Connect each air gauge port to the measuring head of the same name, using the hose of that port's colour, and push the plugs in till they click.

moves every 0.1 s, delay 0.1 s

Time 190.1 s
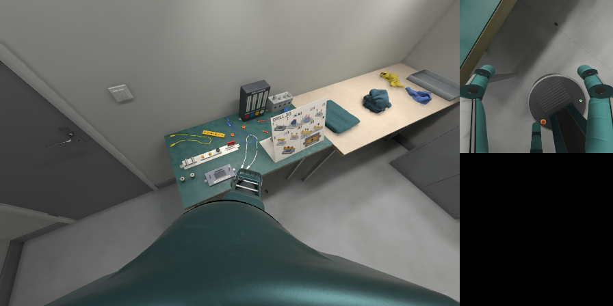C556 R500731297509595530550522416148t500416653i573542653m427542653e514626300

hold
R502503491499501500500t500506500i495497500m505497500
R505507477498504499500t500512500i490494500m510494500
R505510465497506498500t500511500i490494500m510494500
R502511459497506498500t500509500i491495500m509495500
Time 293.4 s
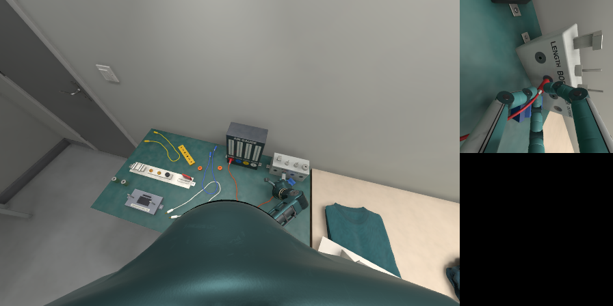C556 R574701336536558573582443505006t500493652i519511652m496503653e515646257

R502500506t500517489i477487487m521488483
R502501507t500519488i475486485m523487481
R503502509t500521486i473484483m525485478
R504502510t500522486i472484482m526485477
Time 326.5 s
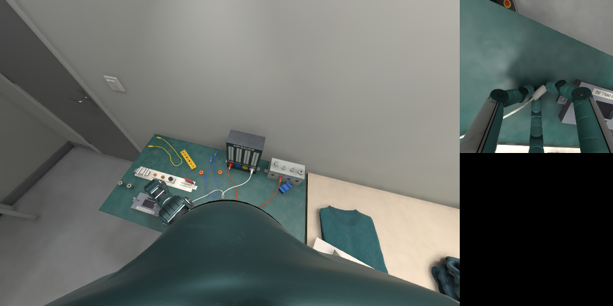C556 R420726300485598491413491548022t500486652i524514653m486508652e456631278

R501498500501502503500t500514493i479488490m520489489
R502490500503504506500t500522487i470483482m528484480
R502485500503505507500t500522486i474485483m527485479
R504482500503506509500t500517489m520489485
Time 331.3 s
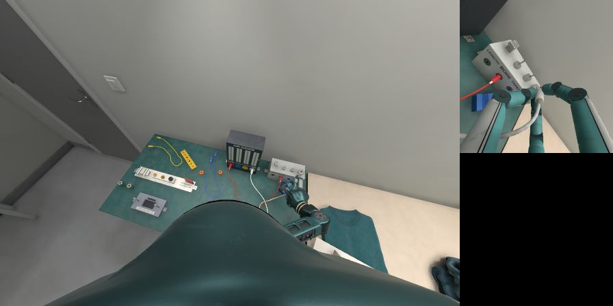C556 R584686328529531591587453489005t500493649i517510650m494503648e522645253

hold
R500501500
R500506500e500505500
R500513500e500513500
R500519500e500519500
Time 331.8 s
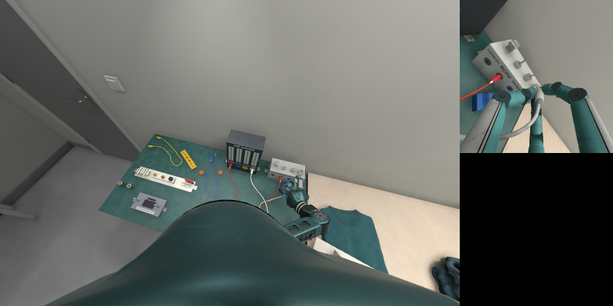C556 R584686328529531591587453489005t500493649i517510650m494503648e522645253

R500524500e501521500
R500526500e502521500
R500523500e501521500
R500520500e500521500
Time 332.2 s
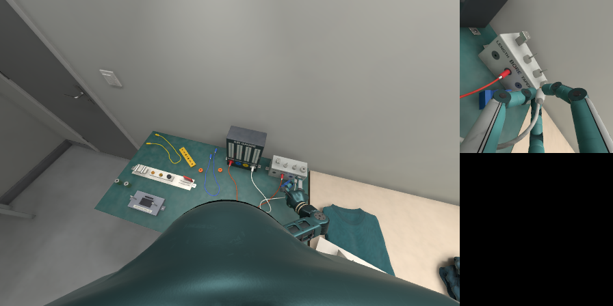C556 R584688328528531591587453489005t500493649i517510650m494503648e523645253

R499520500e500521500
R499520500e500520500
R499520500e500520500
R500519500e500520500
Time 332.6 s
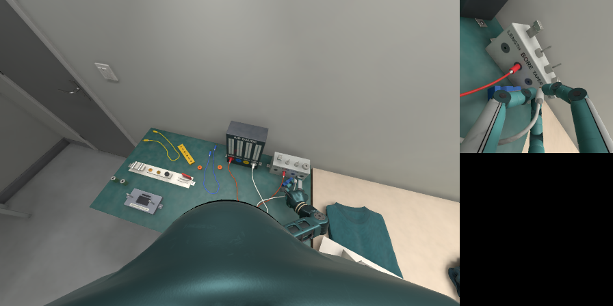C556 R584688328528531591587453489005t500493649i517510650m494503648e523645253

R500519500e500520500
R500516500e500520500
R500509500e499517499
hold
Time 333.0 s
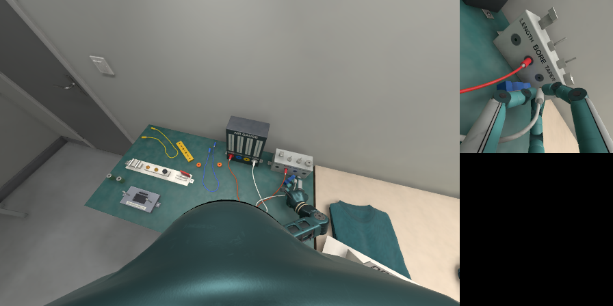C556 R584687328529531591587453489005t500493649i517510650m494503648e523645253

hold
hold
hold
hold
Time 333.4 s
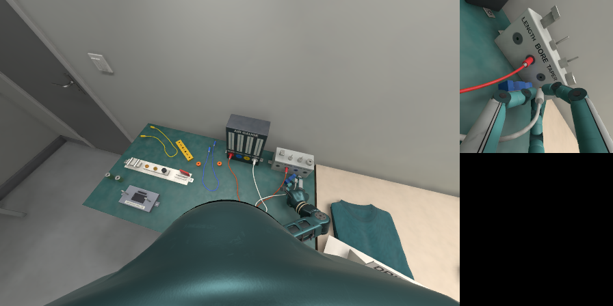C556 R584686328528531591587453489005t500493649i517510650m494503648e522645253

R501503506502499501500
R503505511504497502500
R504505513505496502500
R503504512504496502500
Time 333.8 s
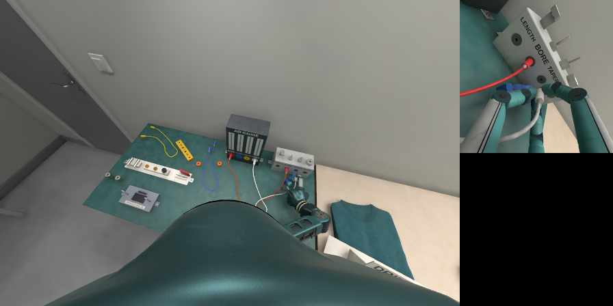C556 R585687331525528593588454489005t500493649i517510650m494503648e526644254

R502503510503497502500
R502501508503498501500
R502501507
R502501506
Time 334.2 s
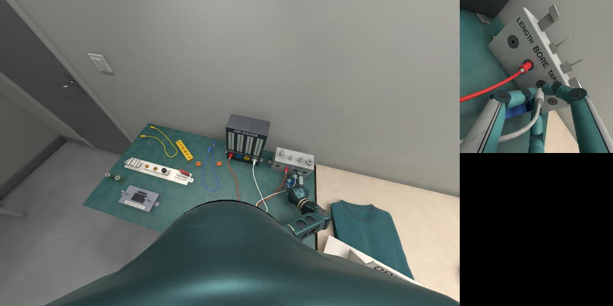C556 R586688335521523595590457491005t500493649i517510650m494503648e532641257

R501500504
hold
hold
hold
R501501501
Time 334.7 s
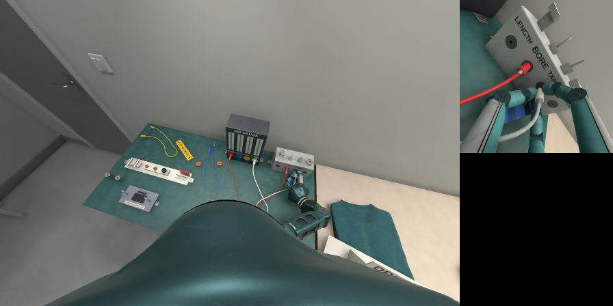C556 R586688336521524595590457491005t500493649i517510650m494503648e534640258

R501501503
R501500504
R501501504
R501501503
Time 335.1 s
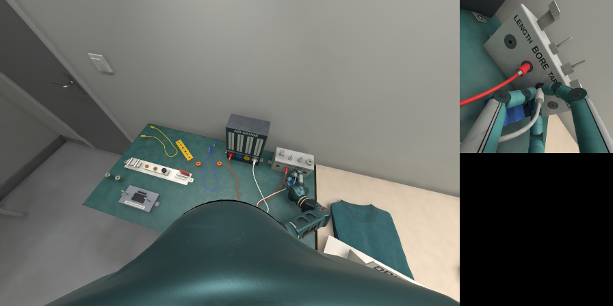C556 R587688337521524595590457491005t500493649i517510650m494503648e535639259

R501501503
R501501504t500515491i478487487m518490487
R502502504t500517489i475486484m521488484
Rt500520487i472484481m523487481
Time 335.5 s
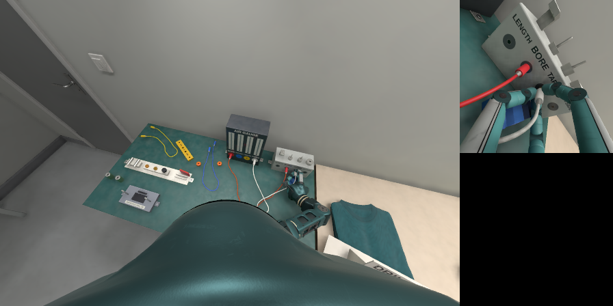C556 R587688339521523595590457491005t500493649i517510650m495503648e536638260

R501502503
hold
hold
R501503503
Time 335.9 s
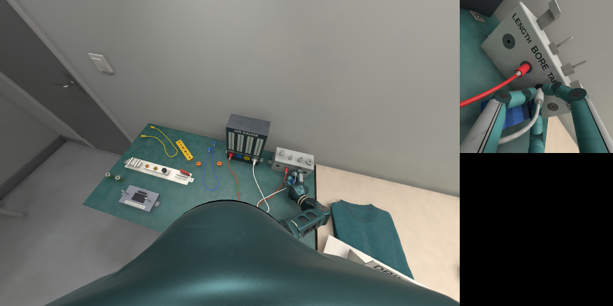C556 R588688339521523595590457491004t500493649i516509650m495503648e537638261

hold
R501504504
R502504505
R502504506
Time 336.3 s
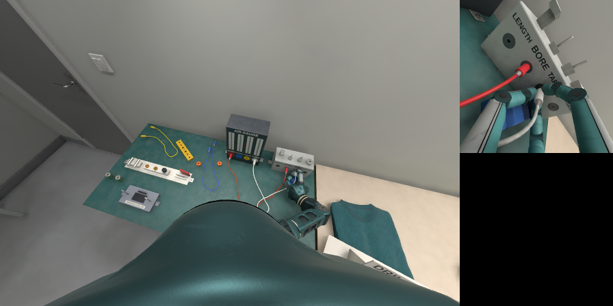C556 R588689339521523595590457490005t500493649i517510650m495503648e537638261

R502504507
R501504505499500501500
hold
hold
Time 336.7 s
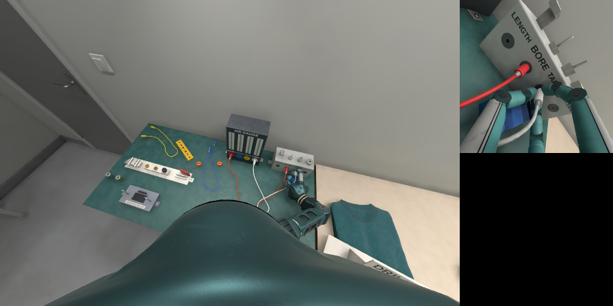C556 R588689340521522595590457490004t500493649i516509649m495503648e538637262

R501503504t500519487i473485482
R501502503t500512492i479488488m515491488
R501501502t500498499i491495498m500500499
R500500501498500501500t500488503i501500503m489507504
R499499498494500501500t500486503i502501503m487508504
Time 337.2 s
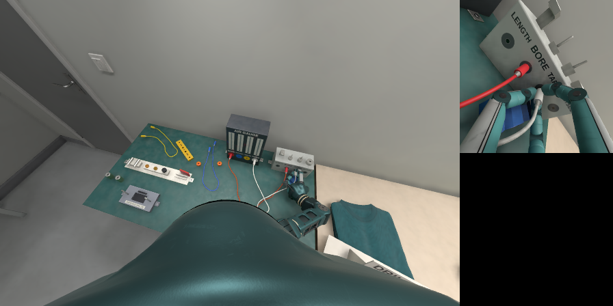C556 R588689339521523595590457490006t500492649i516509650m494503648e538637261

R498499495489501502500t500488503i503502503m488507504
R497500493487502503500t500495501m490506503
R497500491486502503500t500499500m492505502
R497499490486502502500t500502500
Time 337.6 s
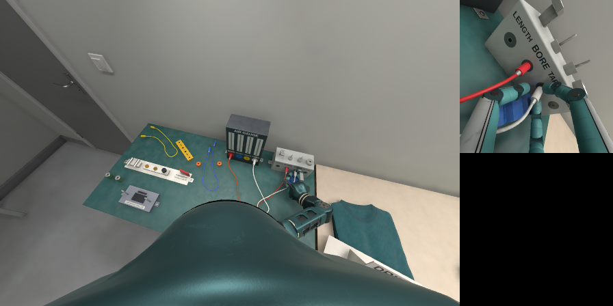C556 R587688337522535591591458495026t500478653i518511653m482511653e533640259

R497499491487502502500
R497499492488502503500t500501500
R498499494488501503500i499499499m499501501
R499499497492501502500m503498500
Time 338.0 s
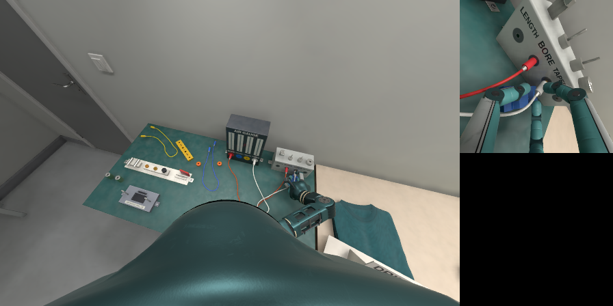C556 R586688333522551583592461499029t500479653i519511653m478513653e530641259

Rm504497499
R500501500500500500500i498499499
Ri497498499
hold
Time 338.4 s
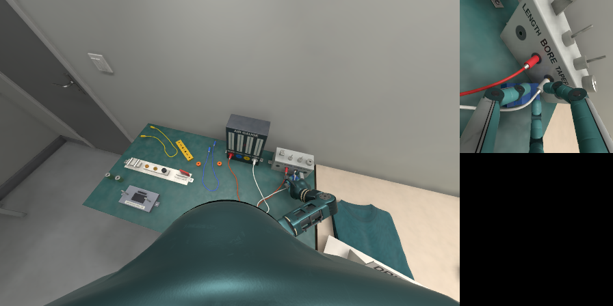C556 R585688332522559578593463502027t500479653i520511653m481511653e530641260

hold
hold
R500500500t500502500m501499500
R500499500t500506500i499499499m505497500
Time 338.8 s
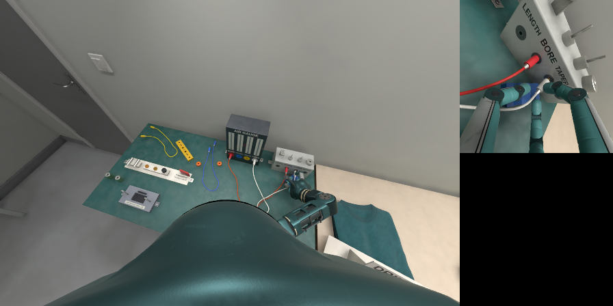C556 R586688332522559578593463502026t500479653i519511653m481511653e530641260

hold
Rt500506500m505497500
Rt500506500m505497500
Rt500506500i500500501m505497500
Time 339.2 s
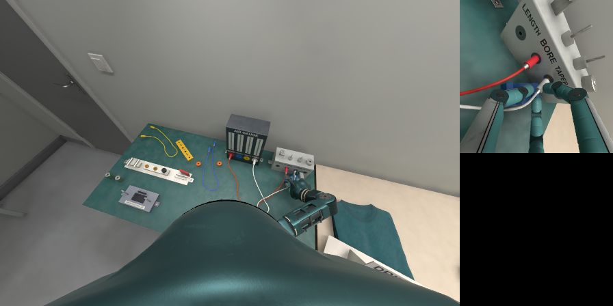C556 R586688332522559578593463502018t500486653i519511652m486508653e530641260

Rt500506499m505497499
Rm505497499
Rt500500499m505497500
Rt500499500i499500499
